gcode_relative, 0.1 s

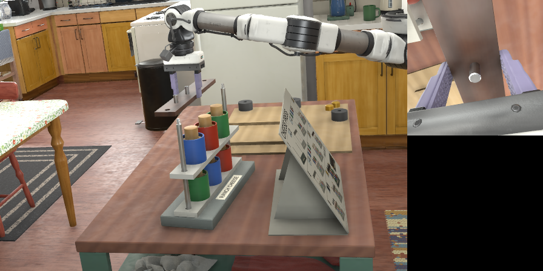R 861 98 1089, 0 0 -100, 99 -12 0, 60. Base. Camera 447 1695 1501, 22 -92 -31, -98 -20 -10

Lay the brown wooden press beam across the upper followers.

G91 G1 X-7.4 Y23.5 Z11.9 A0.1 B0.0 C-0.4 S55.0
